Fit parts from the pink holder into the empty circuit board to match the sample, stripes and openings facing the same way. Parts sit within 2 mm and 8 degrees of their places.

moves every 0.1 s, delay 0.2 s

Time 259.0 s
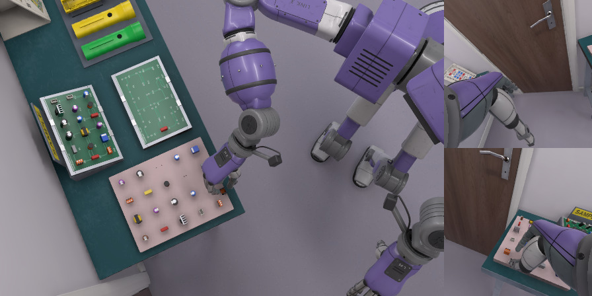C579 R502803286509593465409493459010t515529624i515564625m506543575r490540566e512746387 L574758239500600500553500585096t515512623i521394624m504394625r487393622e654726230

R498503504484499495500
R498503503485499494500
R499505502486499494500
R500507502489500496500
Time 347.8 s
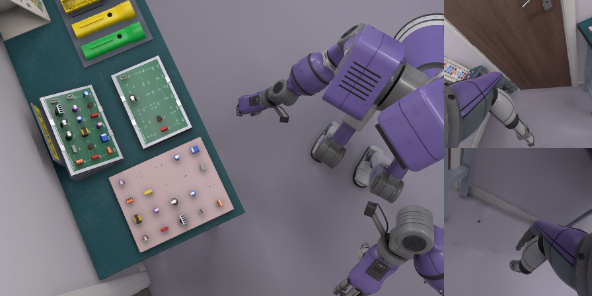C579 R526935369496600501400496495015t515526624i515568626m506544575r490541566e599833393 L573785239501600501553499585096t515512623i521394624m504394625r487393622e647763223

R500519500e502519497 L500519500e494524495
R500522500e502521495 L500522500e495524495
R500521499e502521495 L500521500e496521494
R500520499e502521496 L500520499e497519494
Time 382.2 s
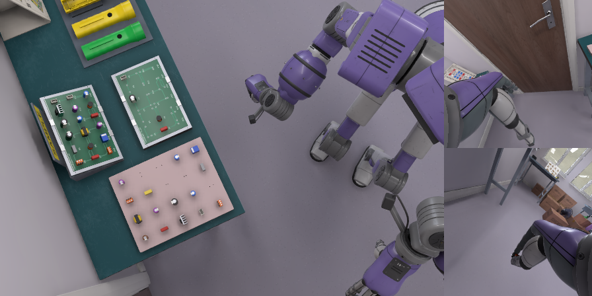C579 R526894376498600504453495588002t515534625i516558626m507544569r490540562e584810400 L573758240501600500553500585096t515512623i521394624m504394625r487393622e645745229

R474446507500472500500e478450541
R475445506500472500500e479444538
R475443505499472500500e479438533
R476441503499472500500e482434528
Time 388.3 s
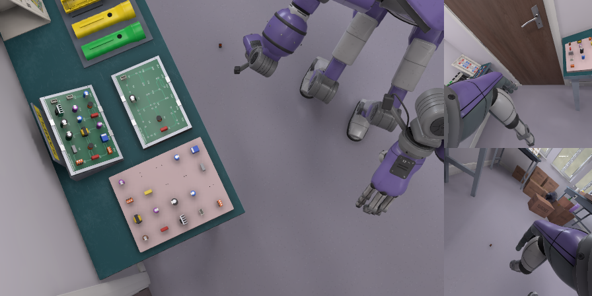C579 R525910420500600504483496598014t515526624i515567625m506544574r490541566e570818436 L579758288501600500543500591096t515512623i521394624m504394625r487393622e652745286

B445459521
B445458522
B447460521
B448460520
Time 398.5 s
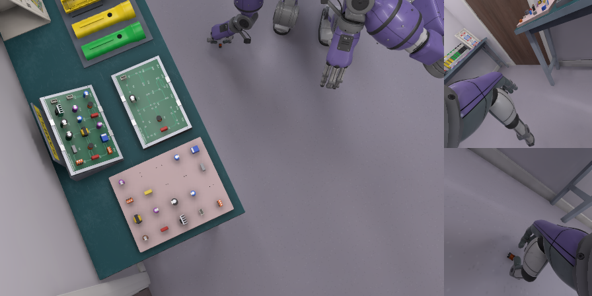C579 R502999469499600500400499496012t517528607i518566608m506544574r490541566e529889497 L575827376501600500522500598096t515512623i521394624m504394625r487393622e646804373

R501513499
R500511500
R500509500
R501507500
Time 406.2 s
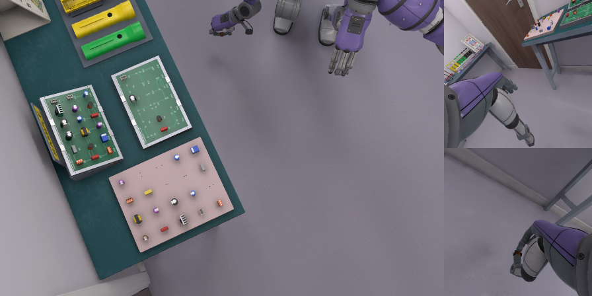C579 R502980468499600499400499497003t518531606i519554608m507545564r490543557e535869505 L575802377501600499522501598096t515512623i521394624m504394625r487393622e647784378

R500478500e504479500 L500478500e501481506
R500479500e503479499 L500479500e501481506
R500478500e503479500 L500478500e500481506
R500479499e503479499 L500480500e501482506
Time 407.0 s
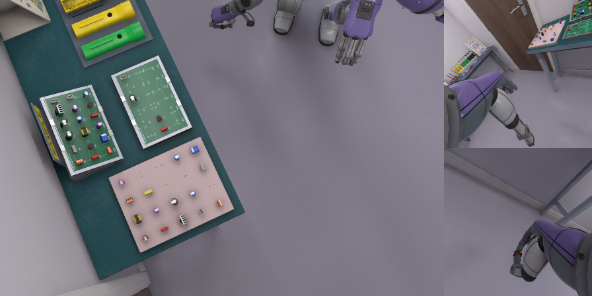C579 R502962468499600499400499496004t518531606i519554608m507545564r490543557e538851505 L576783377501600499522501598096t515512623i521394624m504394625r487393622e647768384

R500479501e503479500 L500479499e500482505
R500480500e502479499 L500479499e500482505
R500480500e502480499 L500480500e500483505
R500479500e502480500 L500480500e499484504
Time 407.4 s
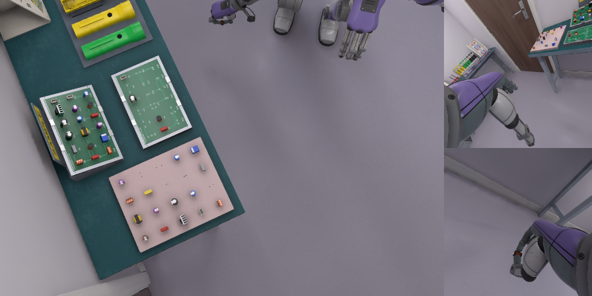C579 R502954468499600499400498496004t518531606i519554608m507545564r490543557e539842505 L576775376501600499522501598096t515512623i521394624m504394625r487393622e647760386

R501480501e502480500 L500481499e499485504
R501480501e503480501 L500480499e498484504
R500479501e503480501 L500479500e498483504
R500480501e502481500 L500481500e499484504
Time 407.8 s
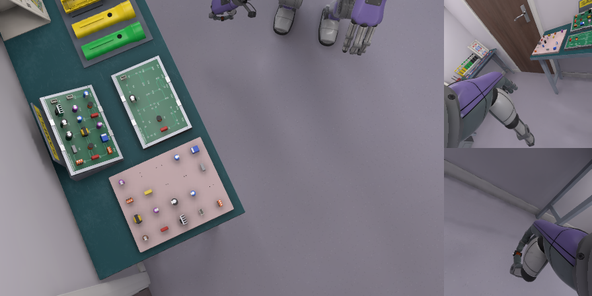C579 R502945468499600499400498497004t518531606i519554608m507545564r490543557e540834505 L576766376501600499522501598096t515512623i521394624m504394625r487393622e647754388

R500483501e501481496 L500484500501500500500e500484504
R500488501e501484493 L500488499e501487503
R500492501501500500500e502490496 L500493499e500492502
Re502497500
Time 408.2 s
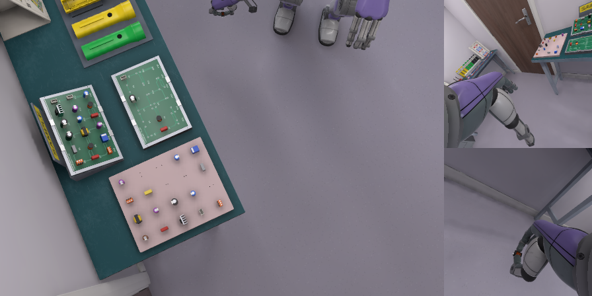C579 R502937468498600499400498497004t518531606i519554608m507545564r490543557e541825504 L576758376501600500522500598096t515512623i521394624m504394625r487393622e646747389

hold
R500499500
hold
hold
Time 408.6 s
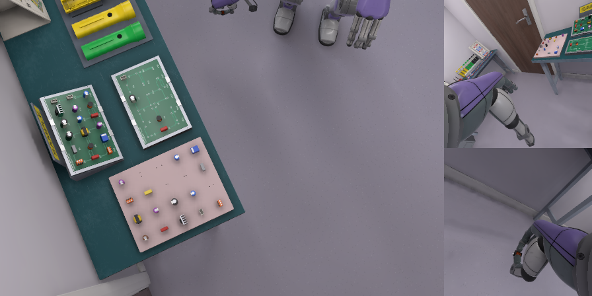C579 R503936469499600500400499497004t518531606i519554608m507545564r490543557e542823503 L576758376501600500522500598096t515512623i521394624m504394625r487393622e647745390

hold
R500502500 L499502500
R500506501e502505499 L499506500e499505499
R500510501e503510500 L500511500e500510498
R501515501e503515500 L501515500e500514497
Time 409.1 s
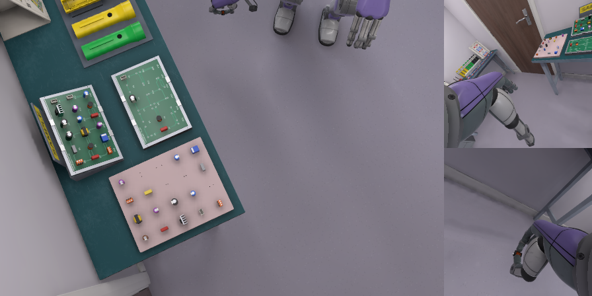C579 R503936469499600500400499496004t518531606i519554608m507545564r490543557e542823503 L575758376501600500522500598096t515512623i521394624m504394625r487393622e647745390

R500518500e501518499 L500518499e500517497
R500523500e500521496 L500523499e500520496
R500526501e499522492 L500526499e501522496
R500527501e498522489 L500527500501500500500e502521496
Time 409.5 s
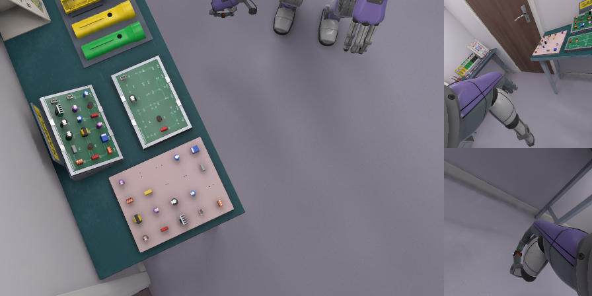C579 R503943469499600500400499496004t518531606i519554608m507545564r490543557e542829502 L575765376501600500522500598096t515512623i521394624m504394625r487393622e647751389

R500524500e499521493 L500524500e501519496
R500521500501500500500e500521498 L500521500e500518495
R500521499e501521500 L500521500e500518495
R500522500e501522500 L500522499e500519495
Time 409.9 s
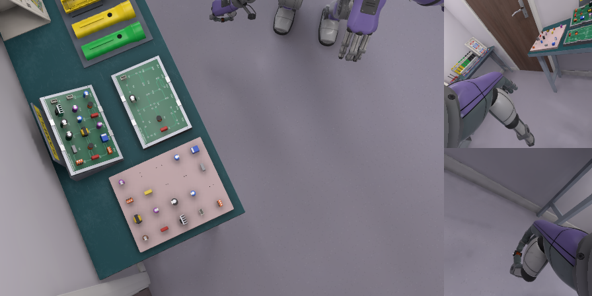C579 R503954470499600500400499497004t518531606i519554608m507545564r490543557e542838499 L575776376501600501522499598096t515512623i521394624m504394625r487393622e647760387

R500523500e501522500 L500523499e500520494
R500521500e502522503 L500521500e500518494
R500521500e502522503 L500521500e500518494
R500522501e501523501 L500522500e500519494
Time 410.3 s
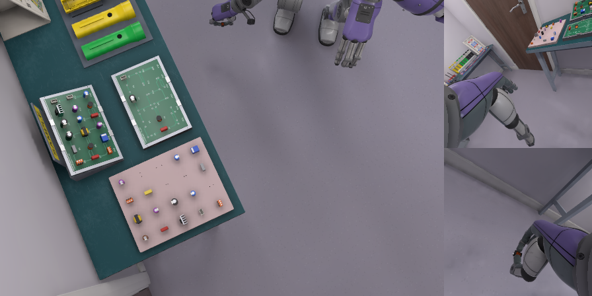C579 R503964470499600501400499496004t518531606i519554608m507545564r490543557e542847499 L575786375501600501522499598096t515512623i521394624m504394625r487393622e648768385

R500522499e502522501 L500522500e499518494
R500522499e502522501 L500521500e499518494
R500523500e502523500 L500522500e500518494
R500523500e501523500 L500523500e500519494
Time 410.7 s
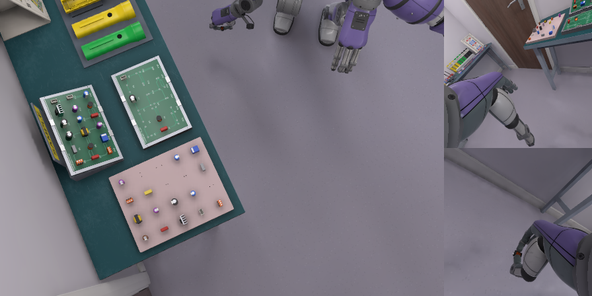C579 R503973470499600501400499496004t518531606i519554608m507545564r490543557e543857499 L575795375501600501522499598096t515512623i521394624m504394625r487393622e648776382

R500520499e502522502 L500520500e499517494
R500520500e502521502 L500520500e499517494
R500521499e502521500 L500521500e499517494
R500521499e502521500 L500520500e499517494
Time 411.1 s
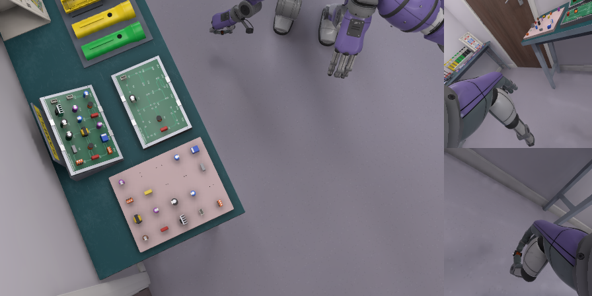C579 R503982470499600501400499497004t518531606i519554608m507545564r490543557e543866499 L575804375501600501522499598096t515512623i521394624m504394625r487393622e647784379

R499521499e502522499 L500521500e499518494
R499521500e502521499 L500520500e499517494
R500520499499500500500e502520499 L500520500e499517495
R500520498t498502499i501495498e501519498 L500519501499500500500e499516495
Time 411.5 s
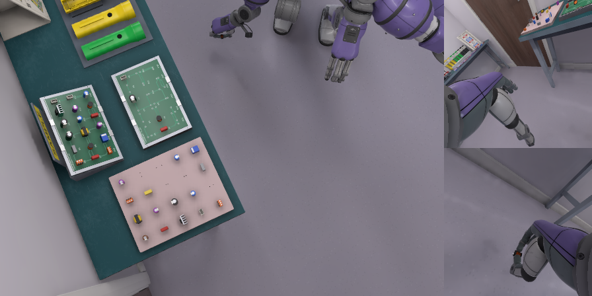C579 R503991469499600501400499496004t518531606i519554607m507545564r490543557e544875499 L575813375501600501522499598096t515512623i521394624m504394625r487393622e647791377

R500520499e501519497 L501519501e499516495
R500520499e501519496 L500519501e499516495
R500517499e501517498 L500516501e499515496
R500514500e501514499 L500514501e499513497
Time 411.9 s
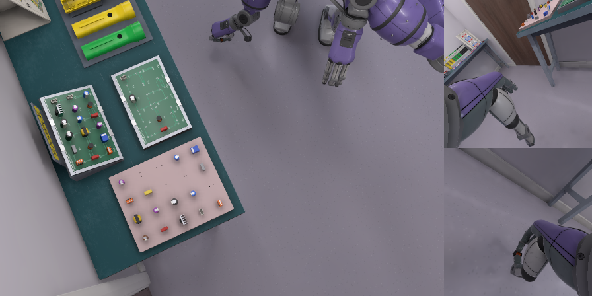C579 R503999469499600500400499496004t517531607i519554608m507545564r490543557e545884498 L575821376501600500522500598096t515512623i521394624m504394625r487393622e647798375

R500510500e501509499 L500509500e499509498
L500505500
R500502500
hold
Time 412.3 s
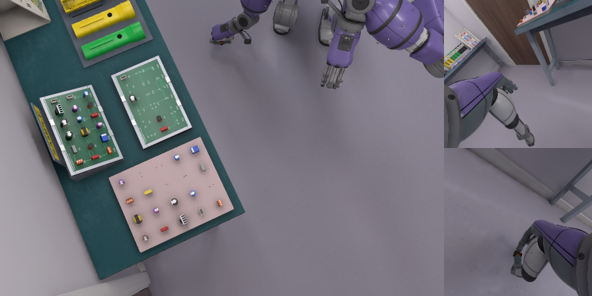C579 R503999469499600500400499496004t517531607i519554608m507545564r490543557e545890497 L575826376501600500522500598096t515512623i521394624m504394625r487393622e646803373

hold
R500503500
R500506500
R500509500
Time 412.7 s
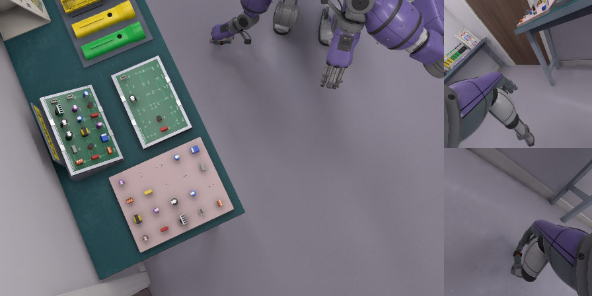C579 R503999469499600500400499497004t517531607i519554608m507545564r490543557e545890497 L575826376501600500522500598096t515512623i521394624m504394625r487393622e646804373

R500510500
R500510499
R500509500
R499506500
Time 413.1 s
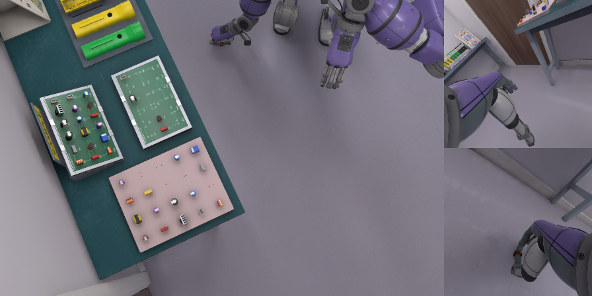C579 R503999469498600500400498496004t517531607i519554608m507545564r490543557e543891493 L575827376501600500522500598096t515512623i521394624m504394625r487393622e646804373

R500504500
R501503500
R500502500
hold
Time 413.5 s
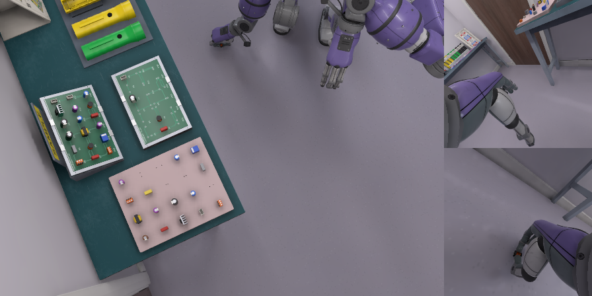C579 R503999469499600500400499496004t517531607i519554608m507545564r490543557e540893488 L575827376501600500522500598096t515512623i521394624m504394625r487393622e646804373

hold
hold
Rt500504497i501493495
Rt500505497i501492495m500500499r500500499
hold
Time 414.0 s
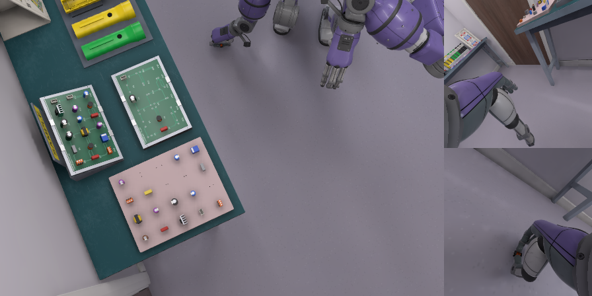C579 R502999469499600500400499496004t517531607i519554608m507545564r490543557e540893487 L575827376501600500522500598096t515512623i521394624m504394625r487393622e646804373

hold
hold
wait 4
R500497500
R500494500
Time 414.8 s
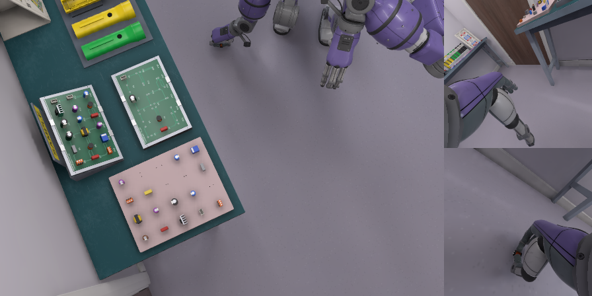C579 R503999469499600500400499496003t517532607i519555609m507545563r490543556e540893487 L575827376501600500522500598096t515512623i521394624m504394625r487393622e646804373

R501492500
R500491500
R499491500
R500491500
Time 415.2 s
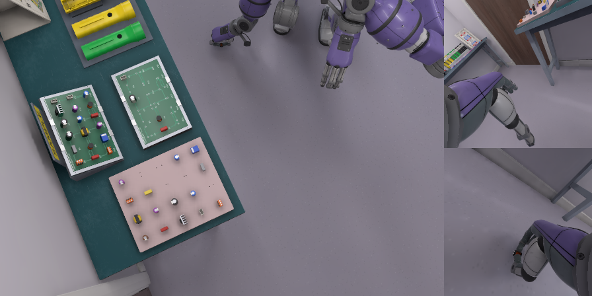C579 R503999469499600500400499497003t517532607i519555609m507545563r490543556e542892491 L575827376501600500522500598096t515512623i521394624m504394625r487393622e646804373

R500492500
R500494500
hold
R500499500
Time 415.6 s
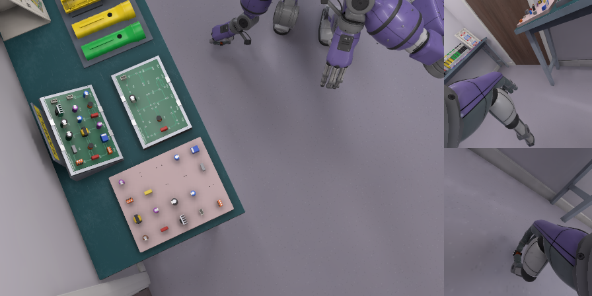C579 R502999469499600500400499497003t517532607i519555609m507545563r490543556e545890497 L575827376501600500522500598096t515512623i521394624m504394625r487393622e646804373

hold
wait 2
R500498500 L500498501
R500495500e503496501 L500494501e500495501
R500490500e503491501 L500489500e501490502
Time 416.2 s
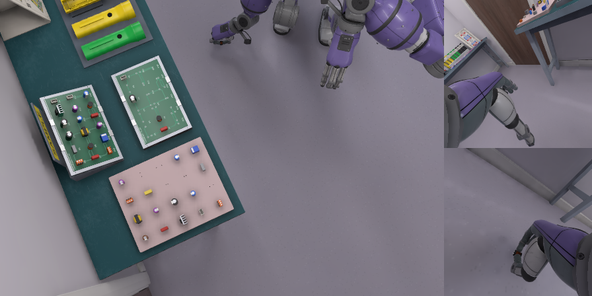C579 R503999469499600500400499496003t517532607i519555609m507545563r490543556e545890497 L575827376501600500522500598096t515512623i521394624m504394625r487393622e646804373

R500485500e503487502 L500485500e501486503
R500481500e503484504 L500481501e501483504
R500477499e505481506 L500476501e500480505
R500472499499500501500e506478509 L500472501e500478505
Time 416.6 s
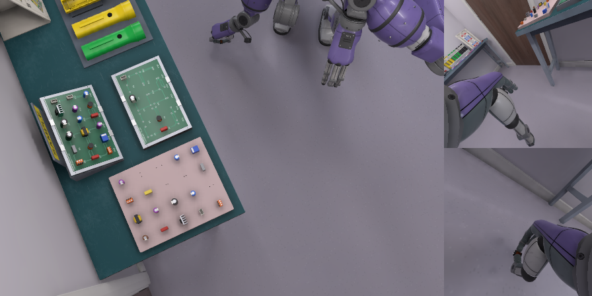C579 R502999469499600500400499496003t517532607i519555609m507545563r490543556e546887498 L575822376501600500522500598096t515512623i521394624m504394625r487393622e647800374

R500472499e506478509 L500472500499500500500e499479506
R500475499e504479505 L500474500e500480506
R500479500e501480502 L500479501e501482505
R500478499e501479501 L500478501e501482506
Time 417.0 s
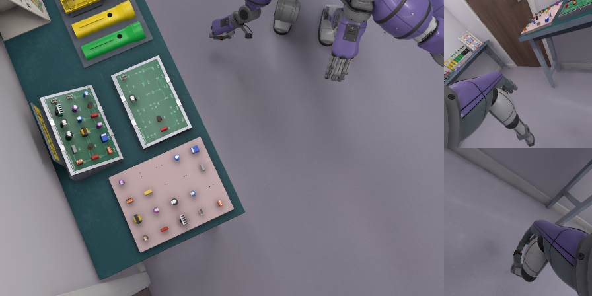C579 R502990468498600499400498496003t517532607i519555609m507545563r490543556e549878501 L575811376501600500522500598096t515512623i521394624m504394625r487393622e646791376

R500480499e500479499 L500479500e501482506
R500479499e500479499 L500479500e501482506
R499479500e499479499 L500480500e501482506
R500478500e500478500 L500478500e501481506
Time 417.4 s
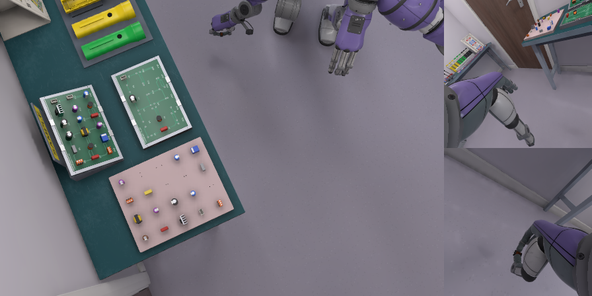C579 R502981468498600499400498496003t517532607i519555609m507545563r490543556e549869502 L575801377501600499522501598096t515512623i521394624m504394625r487393622e646783379

R500478499t498504497i502491494m500500499r500501499e500478501 L500477500e501481506
R500479500e500479500 L500479500e501482506
R500480501e499479499 L500481500e501483506
R500479500e499478499 L500480500e501482506
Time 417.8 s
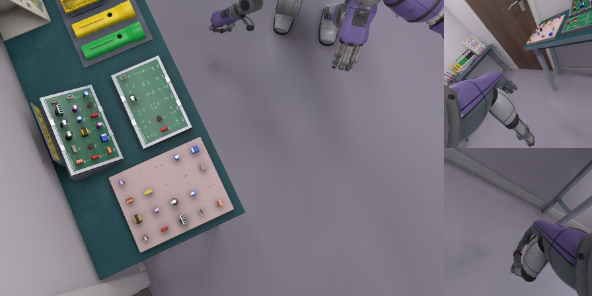C579 R502971468498600499400498496003t517532607i519555609m507545563r490543556e549860502 L576792377501600499522501598096t515512623i521394624m504394625r487393622e647775381

R500479500e498478499 L500479500e501481506
R500479500e499478499 L500479500e501481506
R500479500e499479500 L500479499e500482505
R500479500e500479501 L500479499e500483505
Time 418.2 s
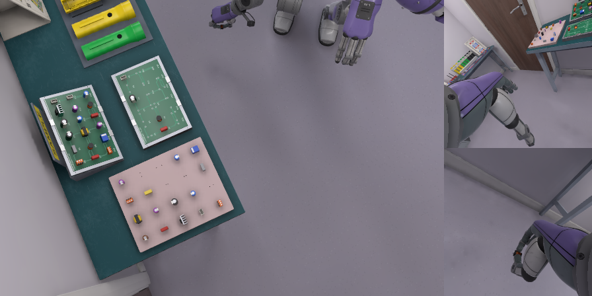C579 R502962468498600499400498496003t517533607i519555609m507545562r490544555e549851502 L576783377501600499522501598096t515512623i521394624m504394625r487393622e647767384

R499480500e498479499 L500480500e500483505
R500480500e499479499 L500480500e500483505
R500479500e500479501 L500479499e500483505
R500479501e500479502 L500480499e499484504
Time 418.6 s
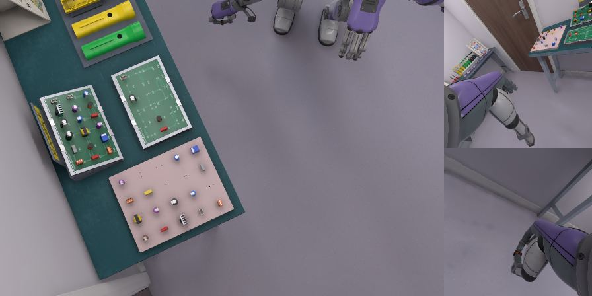C579 R502954468498600499400498496003t517533607i519555609m507545562r490544555e548842502 L576775376501600499522501598096t515512623i521394624m504394625r487393622e647759386

R500479501e500479502 L500479500e499484504
R500480501e499480501 L500481500e498485504
R500480501e500480501 L500480500e499484504
R500482501e499481499 L500483500e500484504
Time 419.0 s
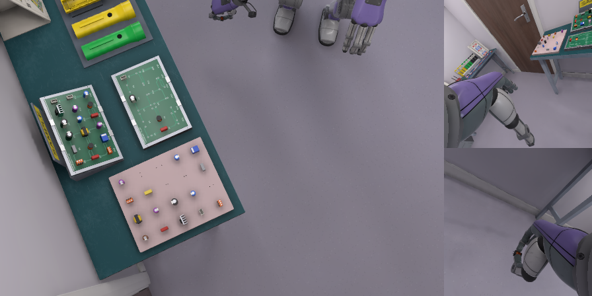C579 R502945468498600499400498496003t517533607i519555609m507545562r490544555e548833502 L576766376501600499522501598096t515512623i521394624m504394625r487393622e647752388

R501485501e496482496 L500486500e501485504
R500489500501500499500e496486496 L500490499501500500500e501489503
R500494500e498493498
R501498501
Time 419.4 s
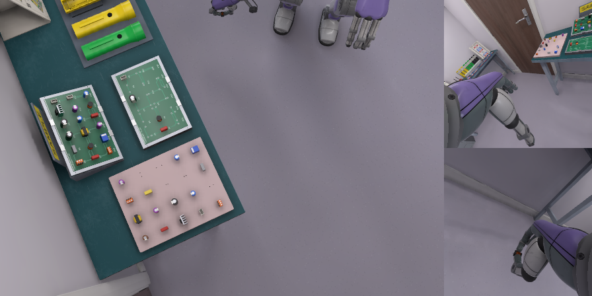C579 R502937468498600499400498496003t517533607i519555609m507545562r490544555e547824501 L576758376501600499522500598096t515512623i521394624m504394625r487393622e647745390

L500499500
R500500500
hold
hold
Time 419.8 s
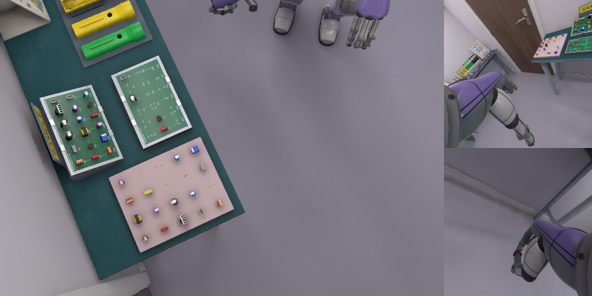C579 R503936469499600500400499496003t517533607i519555609m507545562r490544555e547823501 L576758376501600500522500598096t515512623i521394624m504394625r487393622e647745390

R499493498500499501500
R497485495500498501500e504497516
R495477492499497500500e499495525
R493471489499496500500e491492530
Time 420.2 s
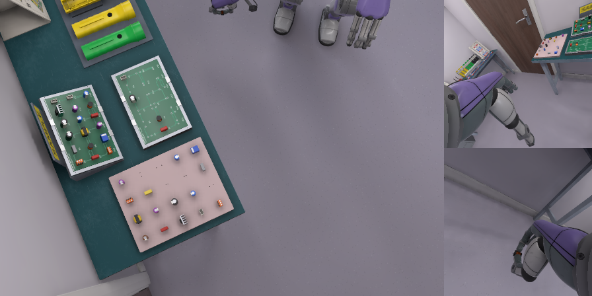C579 R502935468498600500400498496003t517533607i519555609m507545562r490544555e548823502 L575757376501600500522500598096t515512623i521394624m504394625r487393622e647745390

R493468488500495500500e484491530
R493466487500495500500e478490528
R494466486500495500500e473489523
R495466485500494500500e475489519
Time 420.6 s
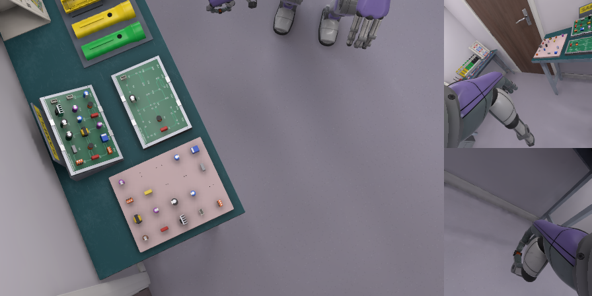C579 R500923464497600499400497490002t517533607i519555609m507545562r490544555e545820514 L575757376501600500522500598096t515512623i521394624m504394625r487393622e647745390

R495467485500494499500e482491515
R495468485500494499500e486492512
R494468485500495500500e487493509
R494467484500495500500
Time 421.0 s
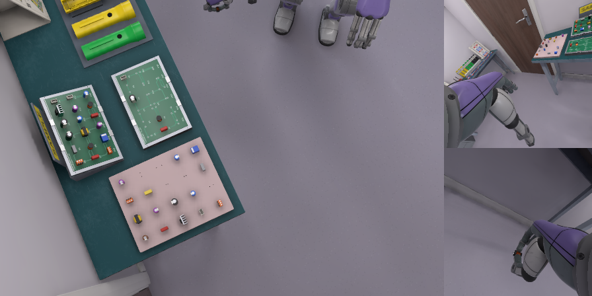C579 R498909458498600499402498482002t517533607i519555609m507545562r490544555e535816522 L575757376501600500522500598096t515512623i521394624m504394625r487393622e647745390

R495467484500494500500
R496467483500494500500
R496467482500494500500
R497468482500494500500e483495500
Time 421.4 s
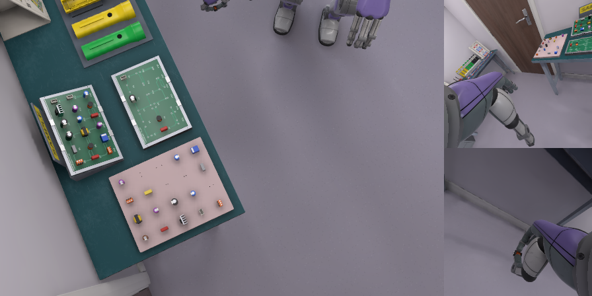C579 R495895452498600499403498474002t517533607i519555609m507545562r490544555e530813526 L575757376501600500522500598096t515512623i521394624m504394625r487393622e647744390

R497468481500494500500
R498470480500494500500
R498470479500493500500
R499469478500493500500
